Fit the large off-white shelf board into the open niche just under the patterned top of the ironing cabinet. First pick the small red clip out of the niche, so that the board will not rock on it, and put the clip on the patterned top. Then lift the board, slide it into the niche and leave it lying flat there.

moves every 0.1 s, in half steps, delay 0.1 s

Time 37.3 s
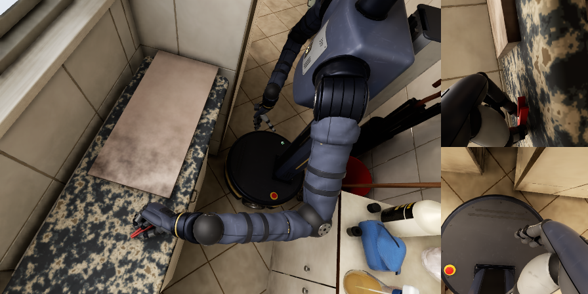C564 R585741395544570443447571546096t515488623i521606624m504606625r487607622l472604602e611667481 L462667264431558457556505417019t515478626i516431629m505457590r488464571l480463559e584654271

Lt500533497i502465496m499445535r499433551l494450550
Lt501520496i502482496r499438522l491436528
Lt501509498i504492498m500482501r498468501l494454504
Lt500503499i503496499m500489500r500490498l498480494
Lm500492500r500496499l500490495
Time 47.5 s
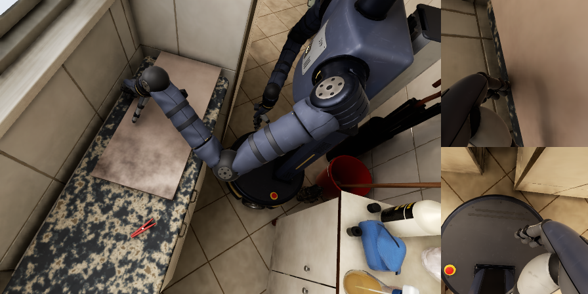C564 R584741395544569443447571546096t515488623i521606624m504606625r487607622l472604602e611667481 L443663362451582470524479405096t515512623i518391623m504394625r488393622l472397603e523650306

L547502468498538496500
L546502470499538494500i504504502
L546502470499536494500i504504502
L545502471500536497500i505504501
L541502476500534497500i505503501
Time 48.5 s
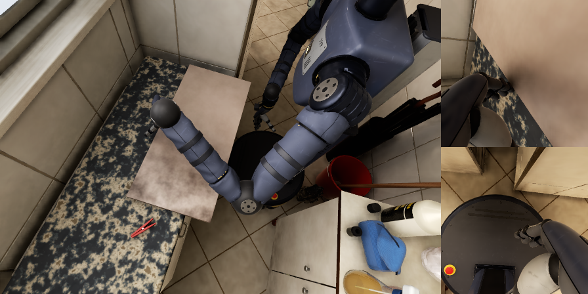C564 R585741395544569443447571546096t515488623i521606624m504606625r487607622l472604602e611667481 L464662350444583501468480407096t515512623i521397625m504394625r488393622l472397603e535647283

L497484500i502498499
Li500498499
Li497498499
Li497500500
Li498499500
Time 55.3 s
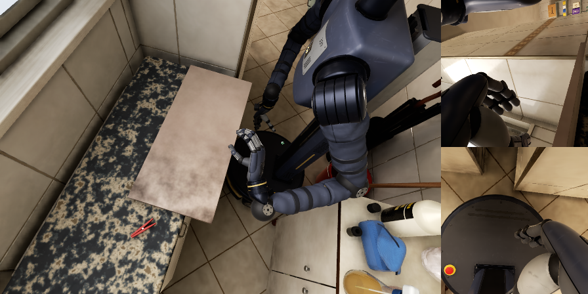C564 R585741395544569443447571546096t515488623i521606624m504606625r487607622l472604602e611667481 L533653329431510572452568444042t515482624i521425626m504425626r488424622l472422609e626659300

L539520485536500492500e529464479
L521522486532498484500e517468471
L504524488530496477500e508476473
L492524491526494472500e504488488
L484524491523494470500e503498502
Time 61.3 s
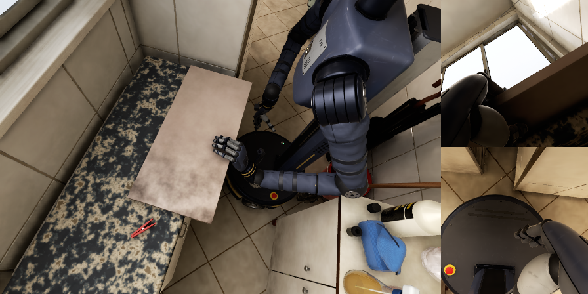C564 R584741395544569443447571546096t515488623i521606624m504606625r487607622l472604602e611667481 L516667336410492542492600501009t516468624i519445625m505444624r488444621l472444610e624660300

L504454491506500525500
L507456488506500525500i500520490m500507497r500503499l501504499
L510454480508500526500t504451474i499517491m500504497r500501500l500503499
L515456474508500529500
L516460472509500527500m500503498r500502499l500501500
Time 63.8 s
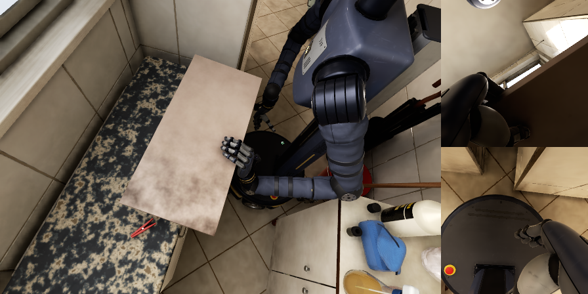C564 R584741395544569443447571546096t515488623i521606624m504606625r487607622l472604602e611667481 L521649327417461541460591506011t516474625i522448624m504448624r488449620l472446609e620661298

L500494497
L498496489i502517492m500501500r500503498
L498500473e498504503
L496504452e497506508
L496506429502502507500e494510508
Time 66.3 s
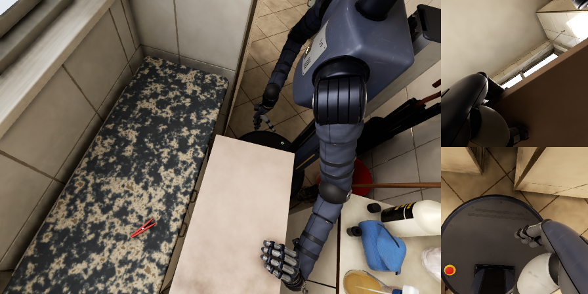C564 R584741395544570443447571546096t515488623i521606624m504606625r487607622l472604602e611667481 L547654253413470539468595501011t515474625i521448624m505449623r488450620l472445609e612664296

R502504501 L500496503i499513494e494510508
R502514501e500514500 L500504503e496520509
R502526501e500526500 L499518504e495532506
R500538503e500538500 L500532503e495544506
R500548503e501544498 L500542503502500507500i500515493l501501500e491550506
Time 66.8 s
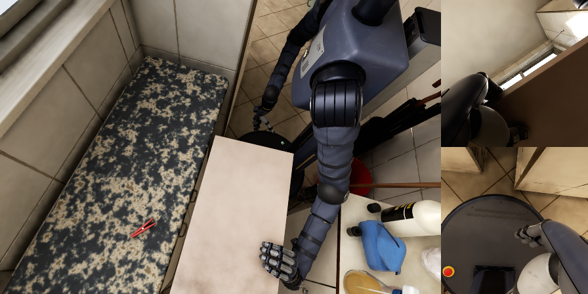C564 R585745394544570443447571546096t515488623i521606624m504606625r487607622l472604602e611670481 L547659253413470539468595501011t515474625i519447624m505448623r488450620l471446609e613668296

R502554501e502544497 L500546503e489550504
R502548501e501542498 L500540503e491548506
R502544501e500542500 L500536503i503516492e492548504
R502542501e500542500 L500534503e494548505
R502542501e500542500 L500536503e494548505
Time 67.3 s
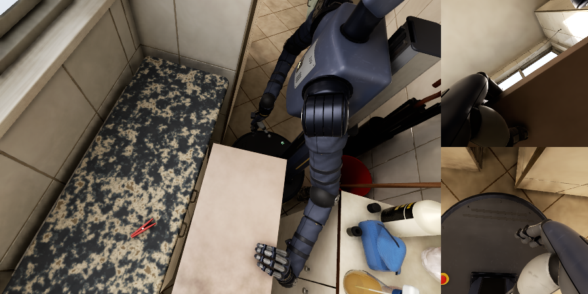C564 R585760395544570443447571546096t515488623i521606624m504606625r487607622l472604602e611685480 L548673253413471539469595501011t514474625i519447624m505448623r488450620l471446609e612682296

R500542503e500542500 L500536503i501513494e494548505
R500542503e500542500 L499534502e494548505
R502542501e500542500 L499532502t502449473i499512495e495548506
R502542501e500542500 L500532503i498510496m500504498e494548508
R500536500e500542500 L500528503e496548509
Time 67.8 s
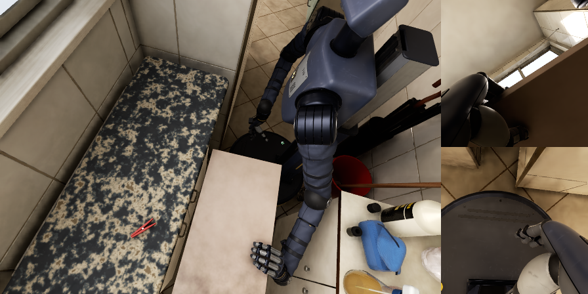C564 R585771395544570443447571546096t515488623i521606624m504606625r487607622l472604602e611694480 L547684253413471539469595501011t515474625i522447624m505448623r488450620l472445609e612692295

R499526502e500536503 L499518504i499512495e498542509
R500512503 L500504503e495524506
Le492510504
Le491504506
Le491504506
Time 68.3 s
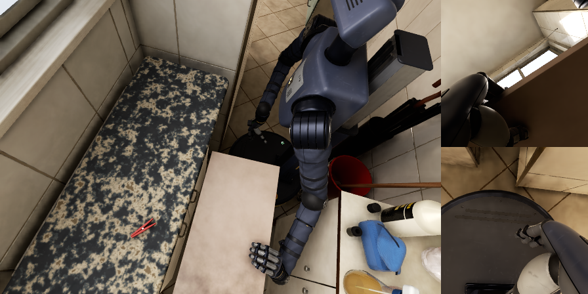C564 R584775395544570443447571546096t515488623i521606624m504606625r487607622l472604602e611701481 L548688253413471539469595501011t515474625i522447624m505448623r488450620l472445609e613699296

L499494504e491504506
Le492506504
Le492506504
Lt503449473r501503499l501502500e491506506
L494502511503498510500e489510512
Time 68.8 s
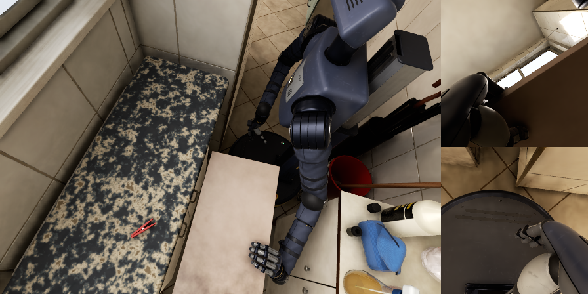C564 R584775395544570443447571546096t515488623i521606624m504606625r487607622l472604602e611701481 L547688253413471539469595501011t515474625i522447624m505448623r488450620l472445609e613699296

L486516525e484516521
L477530537500496510500e475520529
L471540548500494510500e472524537
L467548553500492510500e470526540
L467548553500492510500e468524539
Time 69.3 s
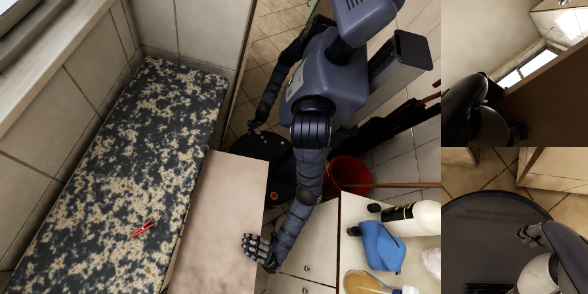C564 R584775395544570443447571546096t515488623i521606624m504606625r487607622l472604602e611701481 L541699263411469535467594498011t515474625i522447624m505448623r488450620l472446609e608704303

L464542553e471518531
L460534555e481510518
L456522557499508504500e493498502
L452512556498514499500e501492486
L449508547500514497500e498490476
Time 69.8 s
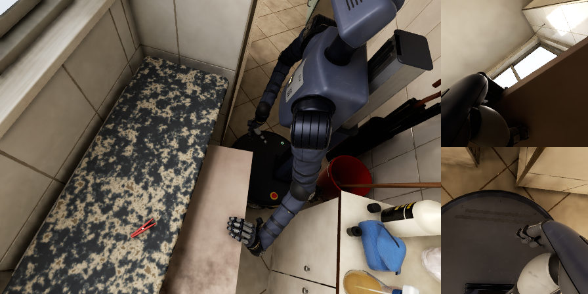C564 R584775395544570443447571546096t515488623i521606624m504606625r487607622l472604602e611701481 L531709276411471536468595498011t515474625i522447624m505448623r488450620l472446609e606706306

L447510537501512498500e491492476
L448510526501506498500t503448472r500504498e479498484
L449514517503502500500e468504499
L450514512503500500500e462508504
L449514511503500500500e461508505
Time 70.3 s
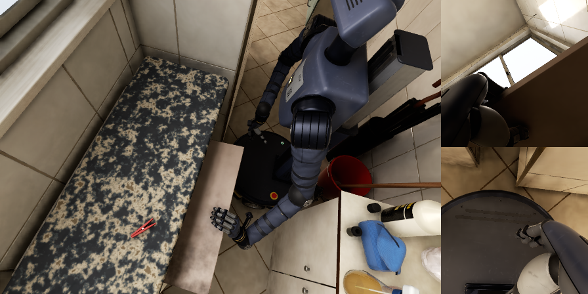C564 R584775395544570443447571546096t515488623i521606624m504606625r487607622l472604602e611701481 L517715284412479542477597499011t515474625i522447624m505448623r488450620l472446609e603705301

L449514511504500498500e461508505
L449516511506500499500i498511496r501505498l501502499e460506507
L453518512505500496500e464506508
L457518510504500491500t505449472r501506497e474502508
L466518509504500491500i500513494r501508496e484500508
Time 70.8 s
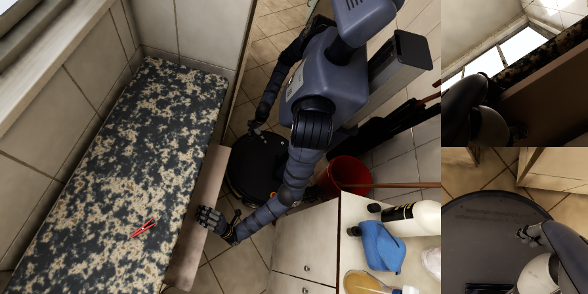C564 R584775395544570443447571546096t515488623i521606624m504606625r487607622l472604602e611701481 L502721287410486541484599500010t513471624i520446625m505447623r487448621l472446609e591707301

L471516508503498490500m500506497l501501500e491500506
L475512506503500490500e498498506
L481508505502500491500i498510496e500498507
L486506505502500494500t507450472e504498505
L489504504502500494500r502509496e504496505
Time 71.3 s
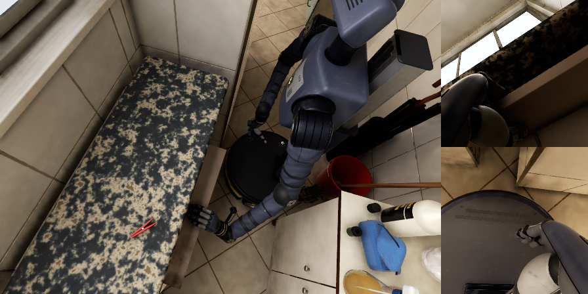C564 R585775395544570443447571546096t515488623i521606624m504606625r487607622l472604602e611701481 L496725289409492540492600502009t513471624i521447624m505447623r487448621l472446609e588708301

Li499511495e508498503
hold
hold
L500498500504500505500
hold
Lt509451472r503511494l500502499
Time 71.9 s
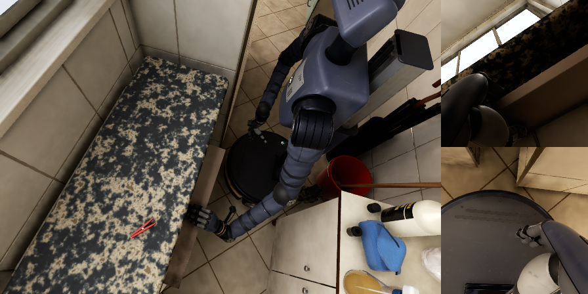C564 R585775395544570443447571546096t515488623i521606624m504606625r487607622l472604602e611701481 L496725289408491539491600502009t513471624i521447624m505446623r487447621l472446609e587708302

hold
L500496500504500505500
Lr501509495l500502500
hold
Lr500508495
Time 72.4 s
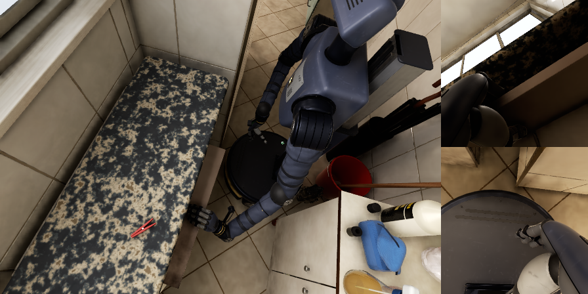C564 R584775395544569443447571546096t515488623i521606624m504606625r487607622l472604602e611701481 L496725289409488539488599503009t513471624i521447624m505446623r488447620l472446610e585708302

Lt509451472l500501499
L502498501498500496500t504470489i500506498m500504499r501505498
Lt500497500i500501500m500501500r501501500l500501500
Lt500502500i500499500m500499500r501499500l500499500
Lt500502500i500497500m500497500r500497500l500497500
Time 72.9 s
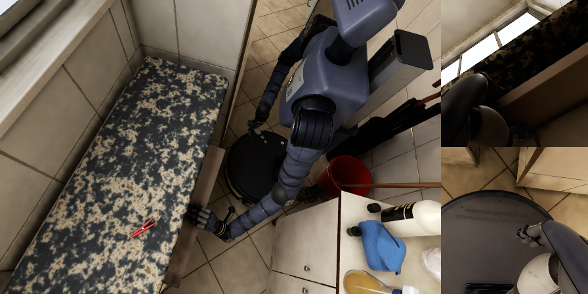C564 R585775395544570443447571546096t515488623i521606624m504606625r487607622l472604602e611701481 L496725289409490539490599502012t513473625i521446625m505446624r488446620l472446609e586708302

Lt500502499i500496500m500496500r500496500l500495500
Lt501503499i500492500m500492500r500491501l500492500
Lt502508499i500486500m500486501r500486501l500482500
Lt502505500i500487501l500486500
Lt501502500m500491501r499491501l501490500
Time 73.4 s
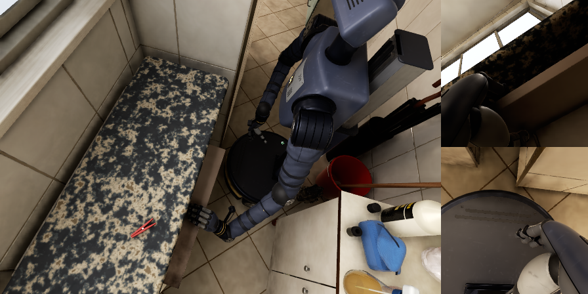C564 R585775395544570443447571546096t515488623i521606624m504606625r487607622l472604602e611701481 L496725289409490539490599502030t514479624i521434625m505434624r488434621l472431610e586708302

hold
Lt500498500i500499500l500499500
Lr500499500
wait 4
L497502500
hold
L498500499
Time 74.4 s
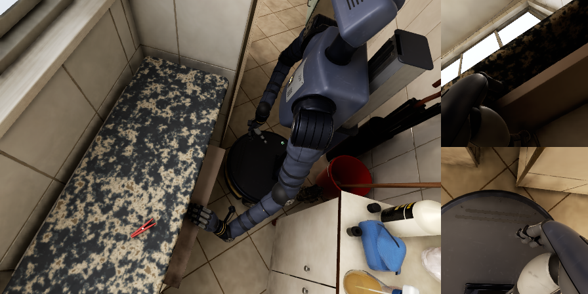C564 R585775395544570443447571546096t515488623i521606624m504606625r487607622l472604602e611701481 L496725289409490539490599502035t515479624i521429625m505428625r488428622l472426609e586708302

hold
hold
L510502497496510495500
L522502491491522488500
L537500485486534482500
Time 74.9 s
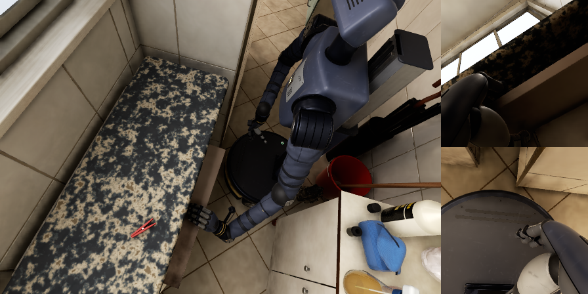C564 R585775395544569443447571546096t515488623i521606624m504606625r487607622l472604602e611701481 L496726289410492542492600501035t515479624i521429625m505428625r488428622l472426609e586707300

L543496483484544478500
L546492482484546475500
L546492482481546475500
L544492486478544476500
L536490492475542476500
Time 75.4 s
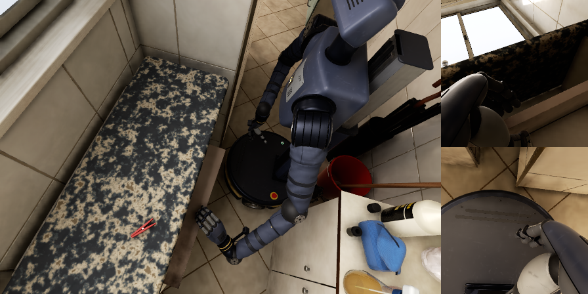C564 R585775395544569443447571546096t515488623i521606624m504606625r487607622l472604602e611701481 L508726285433517572509598485035t515479624i521429625m505428625r488428622l472426609e591697282

L522484507468534476500
L509480517459526479500
L506480525456524482500e530444455
L505480526456524482500e520442457
L502480527455522480500
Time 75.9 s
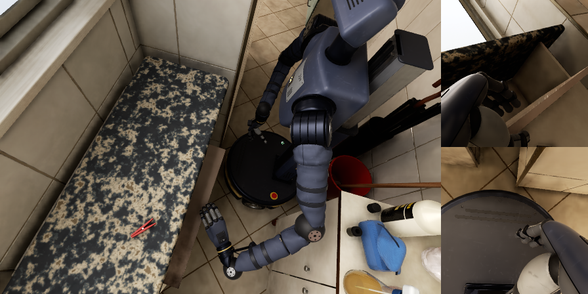C564 R585775395544569443447571546096t515488623i521606624m504606625r487607622l472604602e611701481 L515723288464554576520584450035t515479624i521429625m505428625r488428622l472426609e596683267

L499480527456522482500
L491486526467518485500
L475490523476512489500
L459494517486502495500
L449496514497492498500
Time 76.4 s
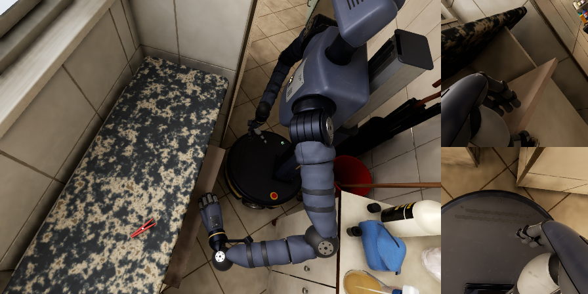C564 R585775395544570443447571546096t515488623i521606624m504606625r487607622l472604602e611701481 L514720294487582556519557420035t515479624i521429625m505428625r488428622l472426609e594667257

L448500513500486500500
L443500512500484503500t496498500
L440500512500484503500t494498500
R500500500 L442500514502484501500t494498500
L445500513502482501500t494498500
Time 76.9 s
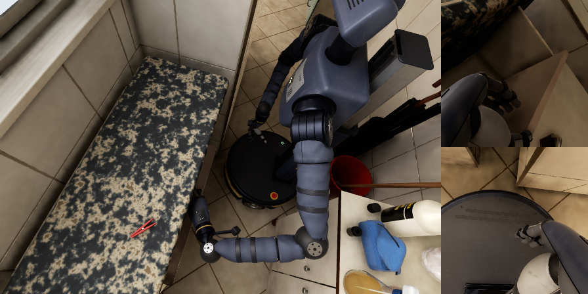C564 R585775395544570443447571546096t515488623i521606624m504606625r487607622l472604602e611701481 L498720298481583552530556422036t518479624i521429625m505428625r488428622l472426609e584669257

L445500513499478502500t494498500
L445500513499476502500
L446500512500476500500
L452500511502480501500t496498499
L458500509500482503500e490516510
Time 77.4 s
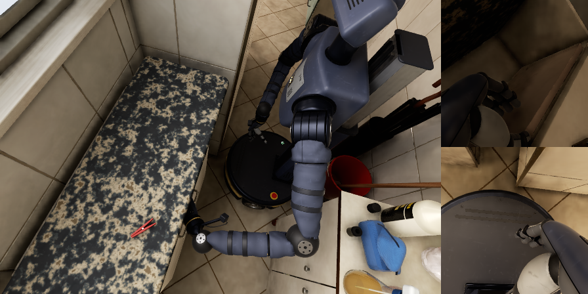C564 R585775395544570443447571546096t515488623i521606624m504606625r487607622l472604602e611701481 L485720301472583548544555429036t515479625i521429625m505428625r488428622l472426609e581671258

L467500507499486502500t495496499e492512507
L475500506499490502500t494496499
Lt495496499
Lt497496499
L500500500
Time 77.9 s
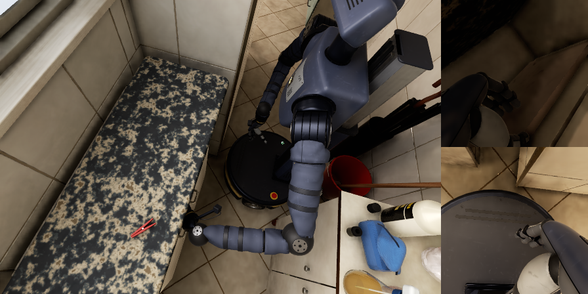C564 R585775395544570443447571546096t515488623i521606624m504606625r487607622l472604602e611701481 L477720303466583544551556434036t513479624i521429625m505428625r488428622l472426609e579673259

Lt499496499
L503498500t500501500i500495500m499496501r500496500l500496500
L512494497t500511500i500487500m499487501r500487500l500487500
L528490493500502500500t500519500i500483500m500483500r500485500l500484499
L549484485500508500500t502516500r500487500
L565482477500514500500t502508500
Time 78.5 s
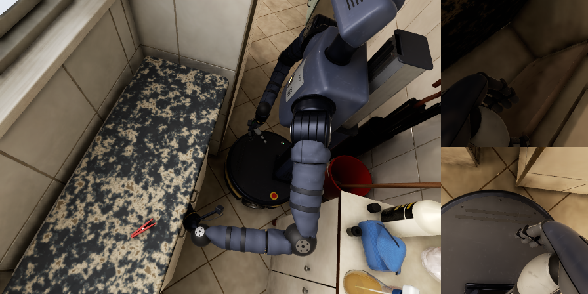C564 R585775395544569443447571546096t515488623i521606624m504606625r487607622l472604602e611701481 L481718302466583544550556434062t512491624i521414626m504414626r487414622l472411609e584671258

L575484471500522500500t502502500l500499500
L578488467501530498500
L573492467501530498500
L561494473500526500500
L547494481500522500500
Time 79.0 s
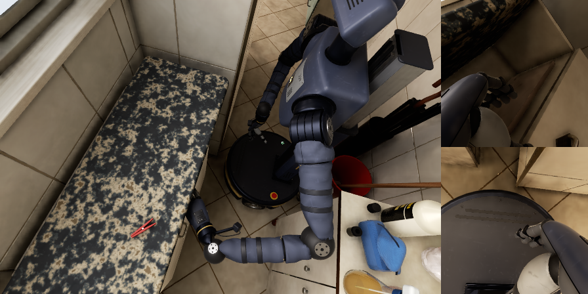C564 R585775395544569443447571546096t515488623i521606624m504606625r487607622l472604602e611701481 L499715294475583550536556425070t515496624i521411626m504410625r487410622l472409608e591667256

L534496485501516498500
L516498492
hold
hold
hold
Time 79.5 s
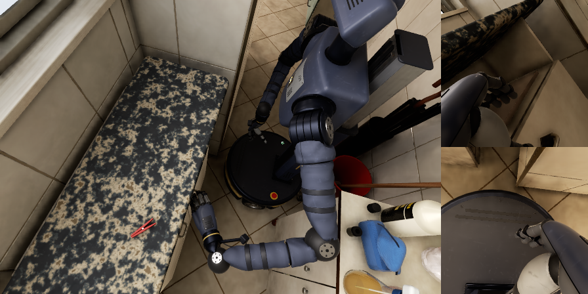C564 R585775395544570443447571546096t515488623i521606624m504606625r487607622l472604602e611701481 L507714291481583553527556422070t515496624i521411626m504410625r487410622l472409609e593665255

hold
hold
hold
hold
hold
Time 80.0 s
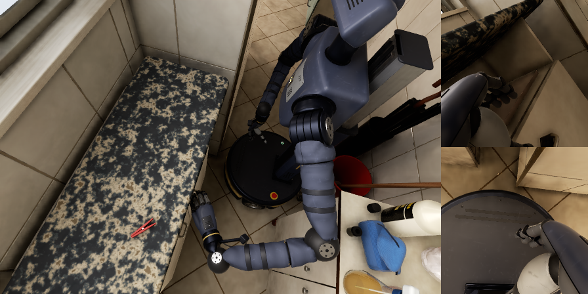C564 R585775395544570443447571546096t515488623i521606624m504606625r487607622l472604602e611701481 L507714291482583553527556422070t515496624i521411626m504410625r487410622l472409609e593665255

hold
hold
hold
hold
hold
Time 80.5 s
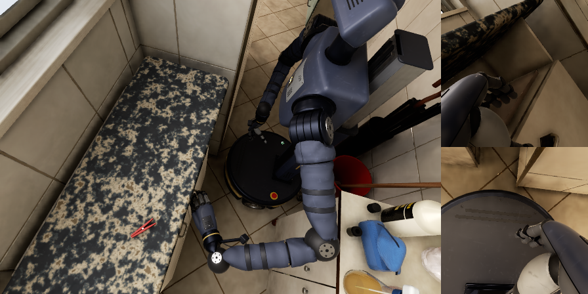C564 R585775395544570443447571546096t515488623i521606624m504606625r487607622l472604602e611701481 L507714291482583553527556422070t515496624i521411626m504410625r487410622l472409609e593665255

done
